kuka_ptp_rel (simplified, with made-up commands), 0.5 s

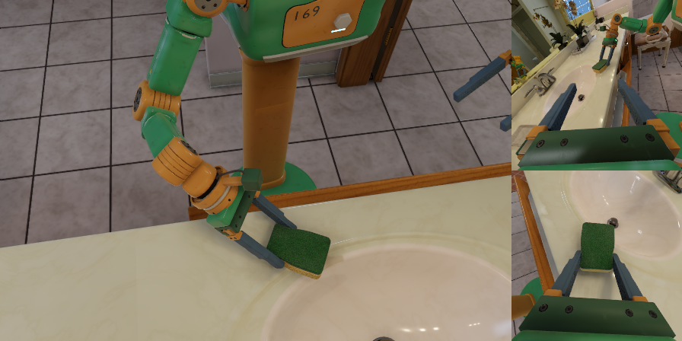R joints 9 30 6 111 -115 83 -39, 410 -149 879, 45 58 -67, 79 -61 0, 55. L joints -10 69 22 100 -40 77 -88, 339 197 1028, 27 -92 -29, -94 -19 -27, 80. Torso joints 773. Camera 652 -283 1551, -49 17 -85, 29 96 2

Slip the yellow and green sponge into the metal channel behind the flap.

R: PTP_REL {A1 1.40, A2 0.27, A3 -2.33, A4 5.69, A5 -5.12, A6 3.23, A7 10.29}
R: GRIP(54.1)
L: PTP_REL {A1 -0.11, A2 -0.05, A3 0.16, A4 -0.01, A5 -0.01, A6 0.08, A7 -0.01}
